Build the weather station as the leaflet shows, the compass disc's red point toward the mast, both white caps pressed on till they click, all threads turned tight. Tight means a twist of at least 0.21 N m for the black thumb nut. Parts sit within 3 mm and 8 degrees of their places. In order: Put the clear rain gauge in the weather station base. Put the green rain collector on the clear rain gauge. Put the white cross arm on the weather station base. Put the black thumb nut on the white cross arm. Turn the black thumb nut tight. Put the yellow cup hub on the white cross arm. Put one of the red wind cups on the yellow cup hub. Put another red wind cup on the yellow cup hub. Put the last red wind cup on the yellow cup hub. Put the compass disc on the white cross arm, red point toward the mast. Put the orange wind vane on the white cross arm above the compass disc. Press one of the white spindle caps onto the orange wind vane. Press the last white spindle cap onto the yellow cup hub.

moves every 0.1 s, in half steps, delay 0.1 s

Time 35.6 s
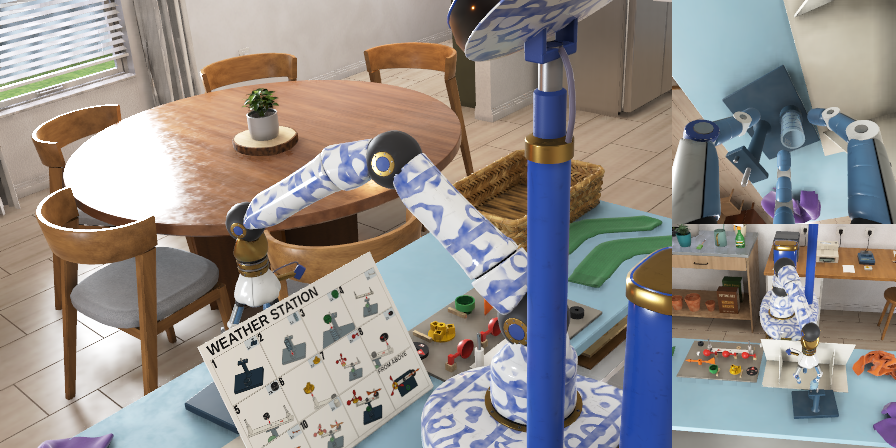C526 R444726604500600501488501401062t500461647i534520646m466520646e513628576

R592512585498520500500
R594516583500520498500
R598516579500520498500
R598516573500520500500
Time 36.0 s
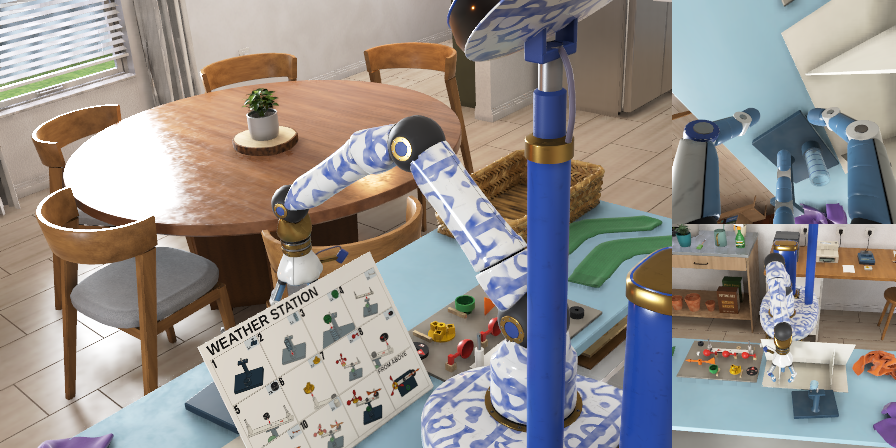C526 R464728622500600500473500404062t500461647i534520646m466520646e523625582

R602516569500522500500
R607516564500522500500
R609516558500520500500
R611516554500520500500
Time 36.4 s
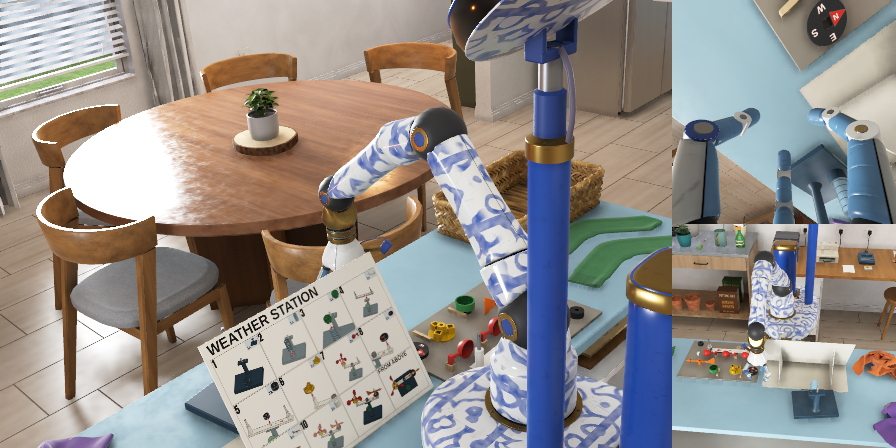C526 R487732638500600500457499409062t500461647i534520646m466520646e533624588

R614516548500520500500
R614516542500520500500
R616516538500520498500
R618518536500520498500
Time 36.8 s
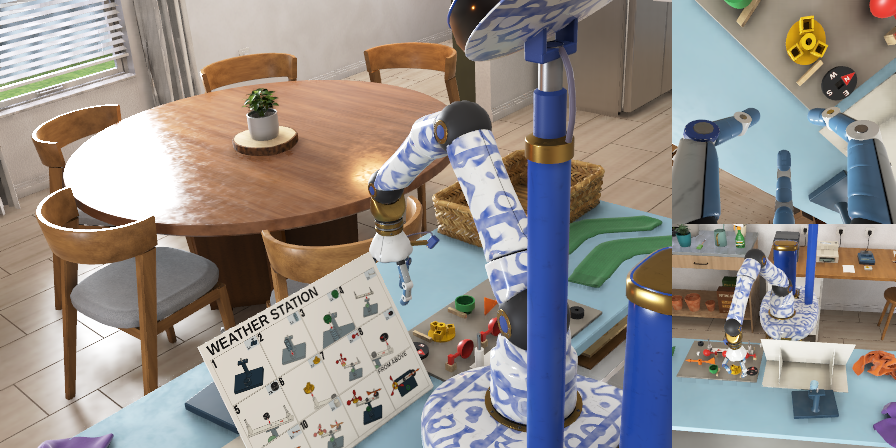C526 R511735649499600499444499417062t500461647i534520646m466520646e544624592

R616520534500520500500
R611522530500520500500
R601524527500518500500
R573522522502514500500
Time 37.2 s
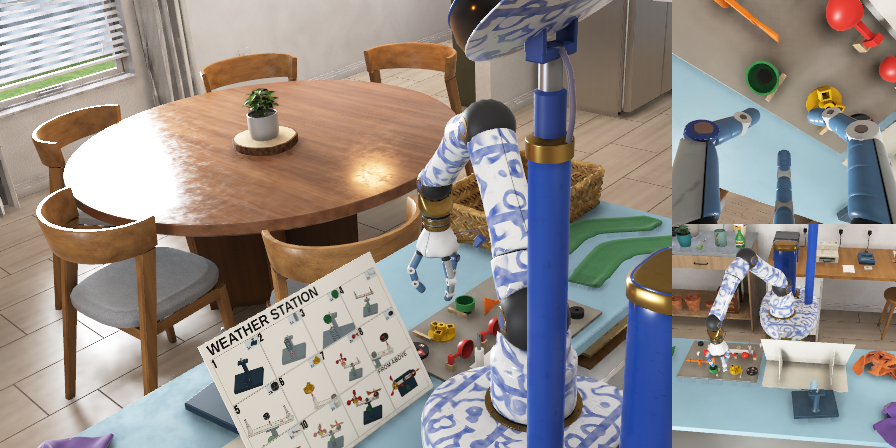C526 R537740657499600499432499427062t500461647i534520646m466520646e555626596

R543520514502508498500
R520512507500504498500
hold
hold
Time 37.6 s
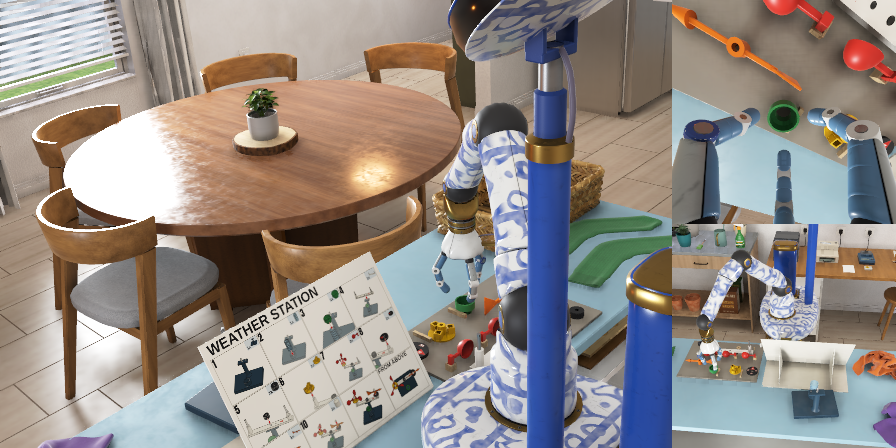C526 R548744661499600499427499432062t500461647i534520646m466520646e559629599

R500500498
R500502498t500503500i498499500m502499500
R500514500502500500500t500503499i497498499m503498499
R500528500t500508498i491495498m509495498
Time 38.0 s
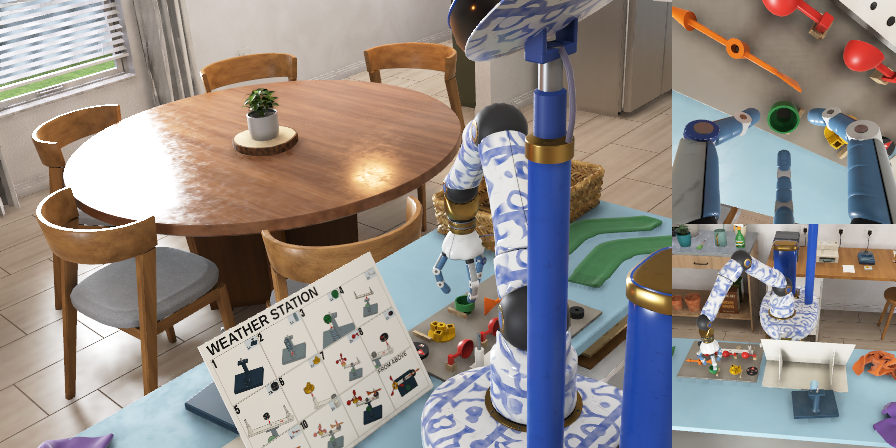C526 R548744661499600499427499432062t500461647i533520646m466520646e559629599

R500532500t500501500i500499500m501500500
R500528500t500505499i495497499m505497499
R500522500t500498501i503501501m498501501
R500514500
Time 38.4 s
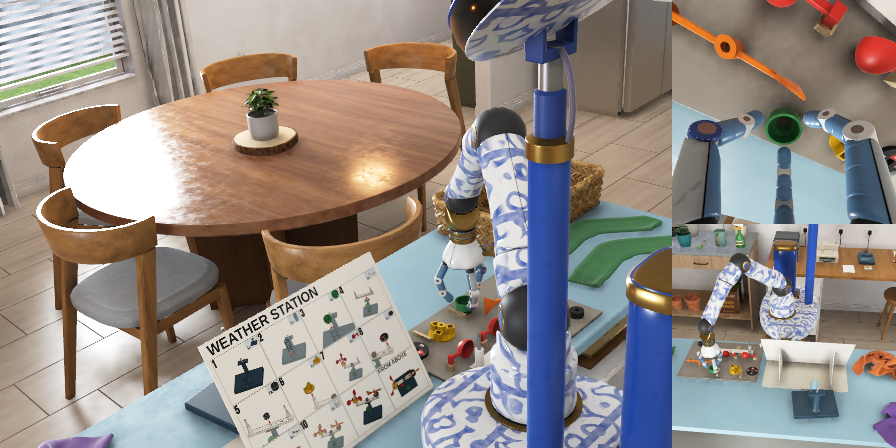C526 R548751661499600500427499432052t500466646i529517646m471517646e559632602

R500508500
hold
hold
hold
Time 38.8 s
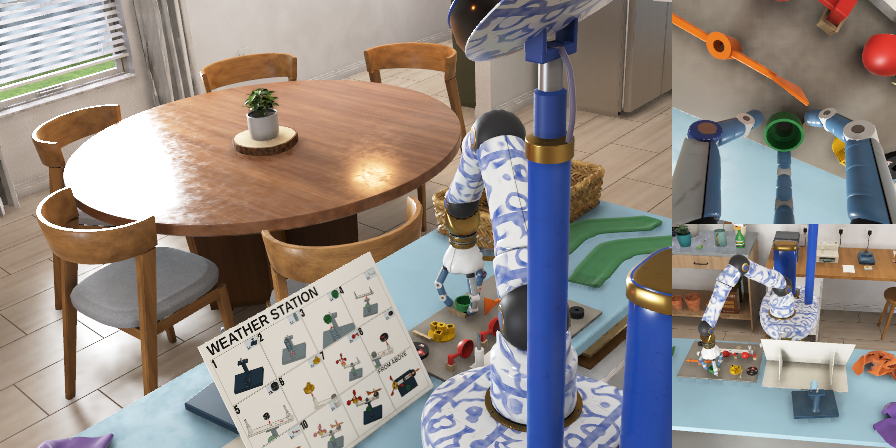C526 R548753661499600500427499432054t500465647i531517646m470517646e559633603

Rt500505500i496498500m504498500
hold
Rt500505500
Rt500505500i496498500m504498500
Rt500505500i496498500m503498500
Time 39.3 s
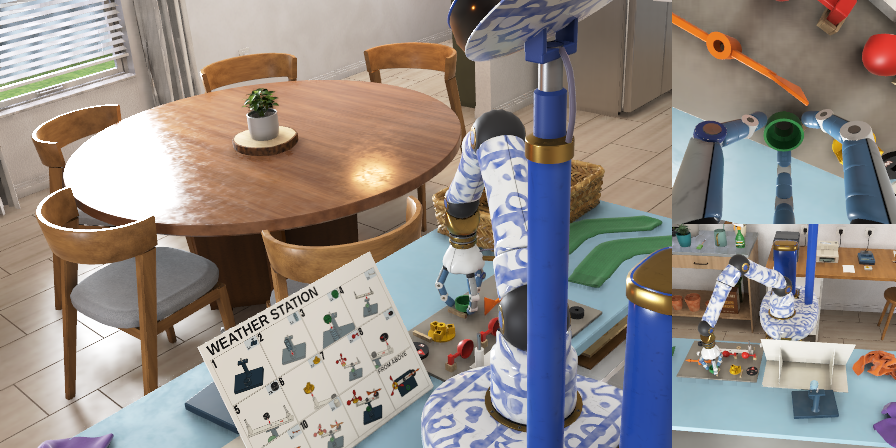C526 R548753661499600500427499432046t500470647i527515646m473516646e559633603

Rt500505500m503498500
Rt500501500i499500500m500499500
Rt500505498i494496498m507496498
Rt500510496i488492495m513492495
Rt500514494i484490492m517490492
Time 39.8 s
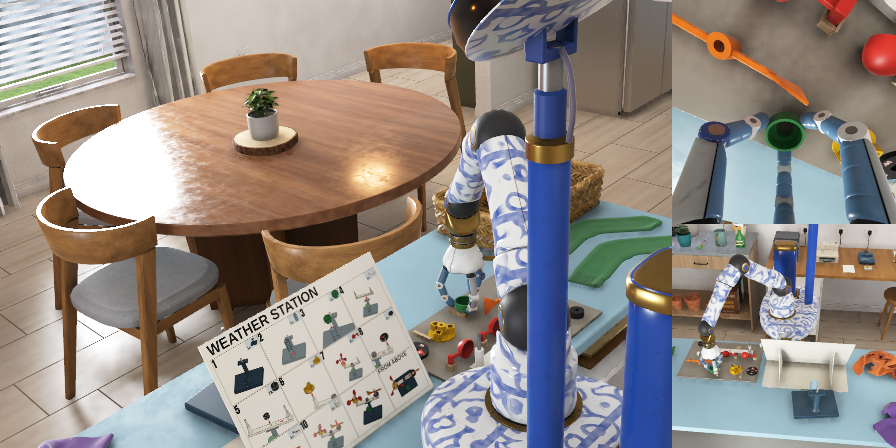C526 R548753661499600500427499432042t500472647i525515646m475515647e559633603

Ri484491493
Ri485492494
Rm515490493
hold
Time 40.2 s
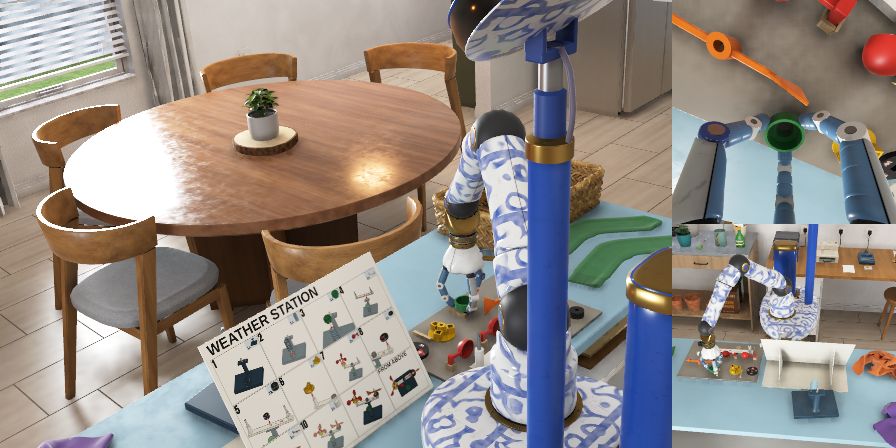C526 R548753661499600500427499432039t500474646i524514646m476515646e559633603

hold
R500486500
R494472498
R467464488500492500500
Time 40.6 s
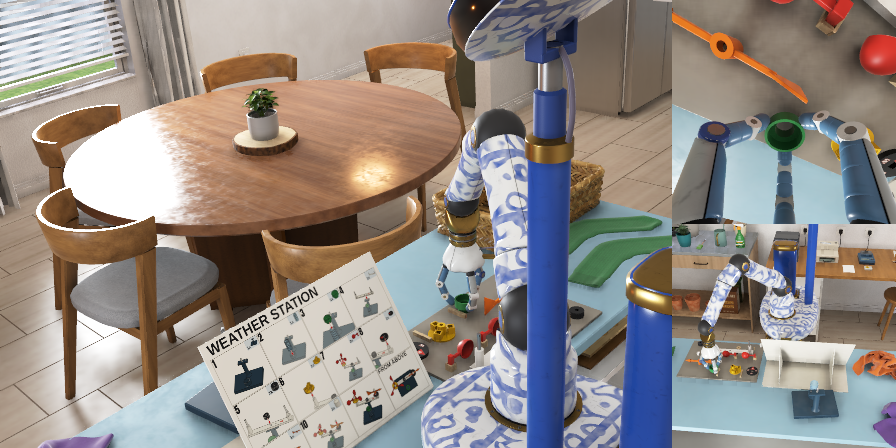C526 R548751661499600500427500432039t500474646i524514646m476515646e559633602

R435462481500484500500e463474474
R409466473500480498500e453476474
R394470468500478500500e453482476
R386474468500476500500e451486479
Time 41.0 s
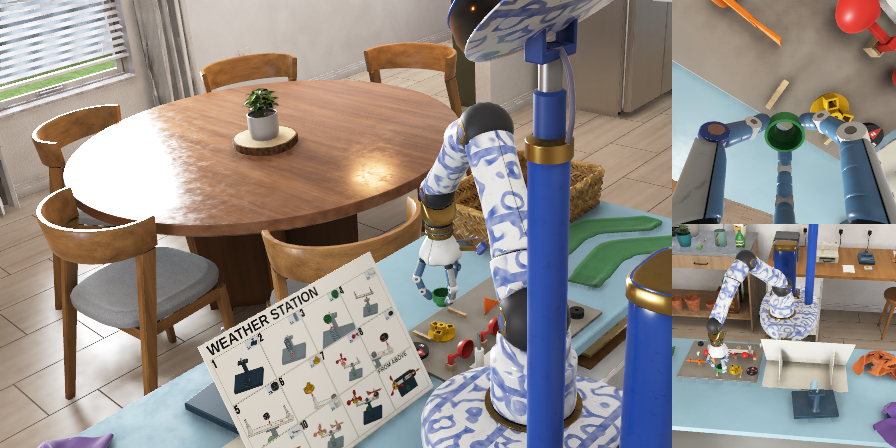C526 R532743656500600501436500423039t500474646i524514646m476515646e553627597

R384476466500476500500
R384478464500476500500
R384478460500476500500
R386478454498476500500
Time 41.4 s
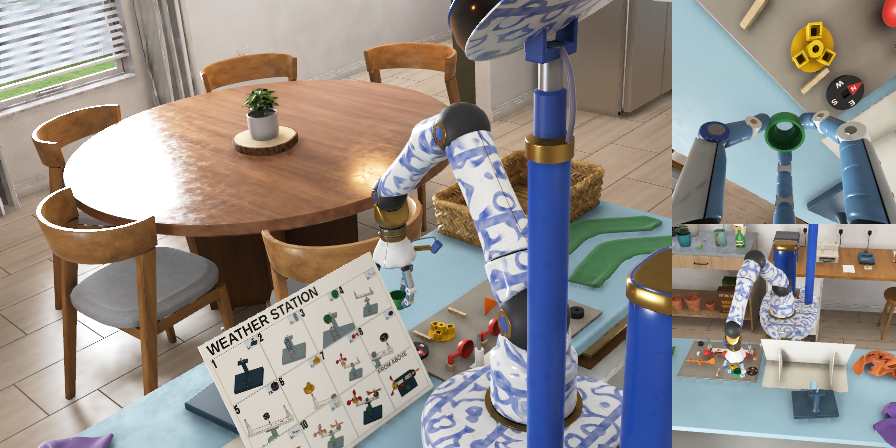C526 R507738647500600501451501413039t500474646i524514646m476515646e542625593

R390478452498478500500
R393480446500476502500
R395480438500476502500
R399478433500476500500
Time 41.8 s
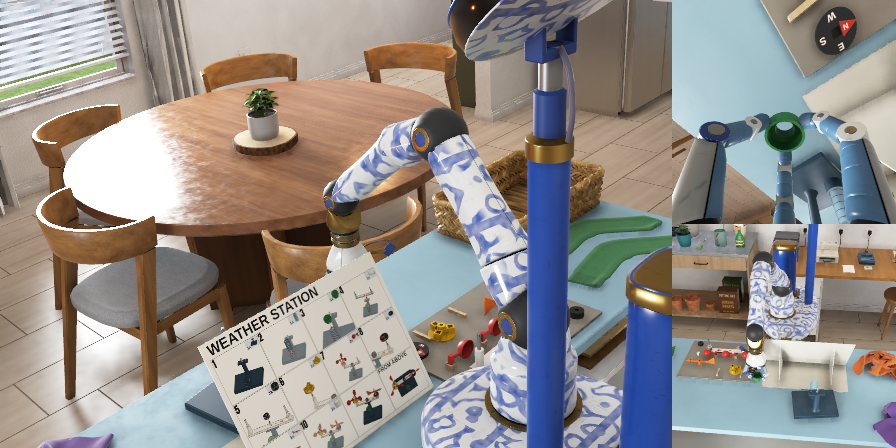C526 R483733636500600501467500405039t500474646i524514646m476515646e532625588

R403478431500476500500
R404478425500476502500
R408478423500476502500m515489493
R410480419500476500500
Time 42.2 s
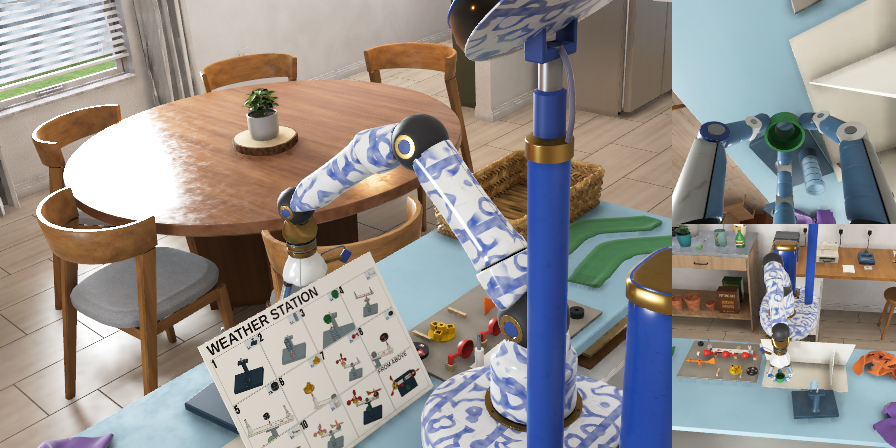C526 R461728619499600501485501401039t500474646i524514646m476515646e523625582

R410482419500476500500
R412486421500478500500
R424490430500480500500
R443500447500484502500
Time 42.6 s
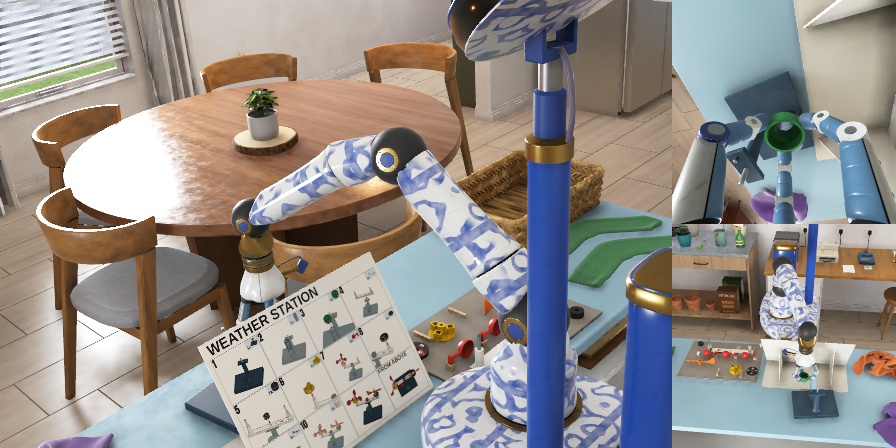C526 R442725602500600501503501400039t500474646i524514646m476515646e513627577

R464508466500490502500
R483506485
hold
hold
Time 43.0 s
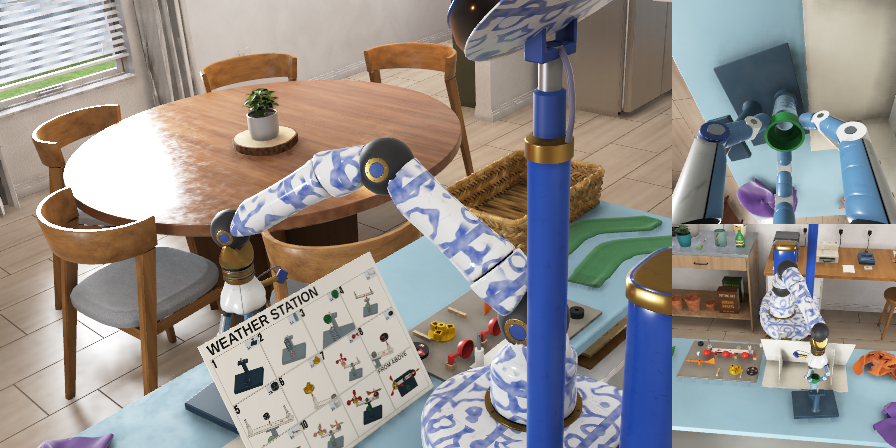C526 R435726595499600501509501400039t500474646i524514646m476515646e508631574

hold
R500500500
hold
R500506500498498500500
R500514500
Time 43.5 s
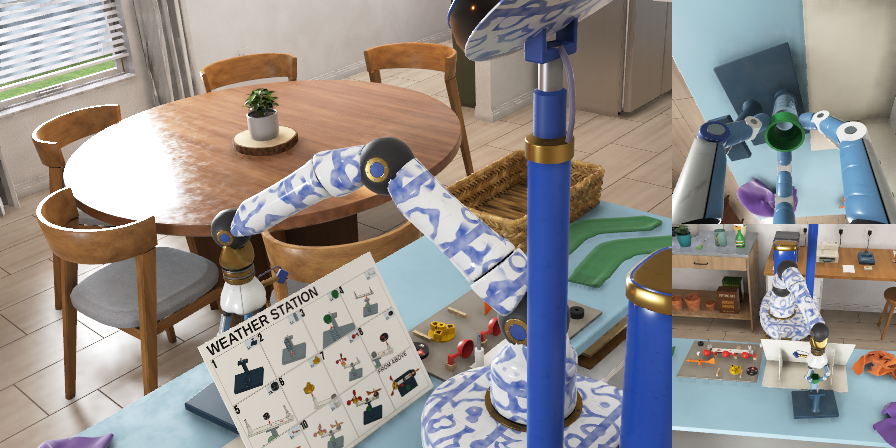C526 R435726595499600501509501400039t500474646i524514646m476515646e508631574

R500514500498500502500
R500510500
R500508500
R500508500
